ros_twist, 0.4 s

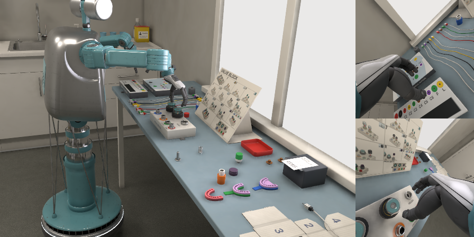R 464 -278 147, 0 0 -100, 40 -92 0, 64, tips 14 8 124, 24 86 126, 6 86 126. L 451 310 165, 0 0 -100, -100 0 0, 54, tips 15 -12 124, 24 -81 125, 6 -81 125. Base. Camera -185 -1861 716, 36 86 -36, 93 -37 3

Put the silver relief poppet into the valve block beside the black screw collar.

right_twist: {linear: {x: -0.080, y: -0.206, z: -0.026}, angular: {x: 0.00, y: 0.00, z: 0.00}}
right_gripper: {position: 0.064}
right_thumb: {thumb_x: 0.000, thumb_y: 0.000, thumb_z: 0.000}
right_index: {index_x: 0.000, index_y: 0.000, index_z: 0.000}
right_middle: {middle_x: 0.000, middle_y: 0.000, middle_z: 0.000}
left_twist: {linear: {x: 0.000, y: 0.000, z: 0.000}, angular: {x: 0.00, y: 0.00, z: 0.00}}
left_gripper: {position: 0.054}
left_thumb: {thumb_x: 0.000, thumb_y: 0.000, thumb_z: 0.000}
left_index: {index_x: 0.000, index_y: 0.000, index_z: 0.000}
left_middle: {middle_x: 0.000, middle_y: 0.000, middle_z: 0.000}
cmd_vel: {linear: {x: 0.000, y: 0.000}, angular: {z: 0.000}}
